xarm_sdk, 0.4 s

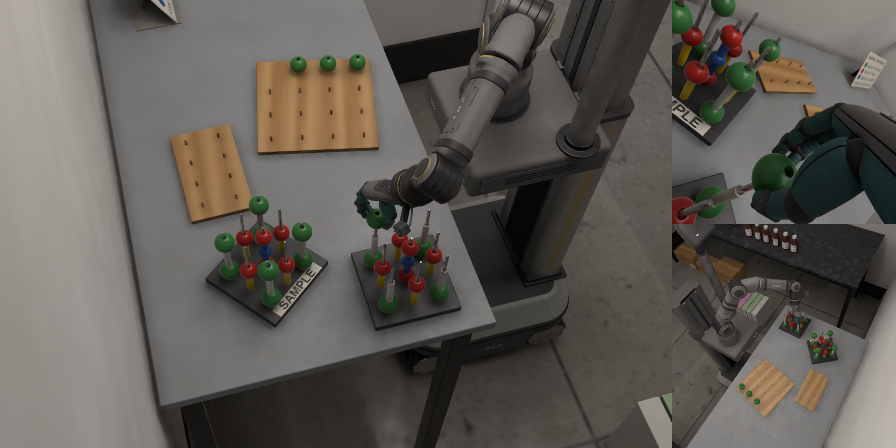R 411 286 180, 0 4 -100, 57 -82 -4, 31, tips 13 17 104, 18 60 105, 3 61 105. Base. Camera 718 1083 1484, -15 -52 -84, -96 27 1
arm.set_servo_cartesian([410.8, 286.3, 179.7, -178.0, -1.6, 34.8])
arm.set_gripper_position(328)
arm.move_thumb(12.6, 17.0, 104.2)
arm.move_index(18.0, 60.4, 104.9)
arm.move_middle(2.8, 60.9, 104.7)
base.move(0.0, 0.0, 0.0)

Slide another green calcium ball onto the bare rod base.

arm.set_servo_cartesian([410.6, 286.1, 143.0, -177.9, -1.6, 34.8])
arm.set_gripper_position(170)
arm.move_thumb(14.0, 30.3, 101.3)
arm.move_index(17.6, 52.6, 103.1)
arm.move_middle(3.1, 55.9, 103.2)
base.move(0.0, 0.2, 0.0)
